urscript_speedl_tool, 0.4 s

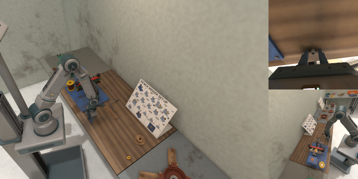R -261 1194 879, -17 98 -12, 56 0 -83, 33. Base. Camera 2033, 6 68 73, 100 -9 0

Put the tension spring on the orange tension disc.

speedl(in_tool([0.001, 0.001, 0.002, 0.00, 0.00, 0.00]), a=5)
rq_move(232)
set_base([0.000, 0.000, 0.000])
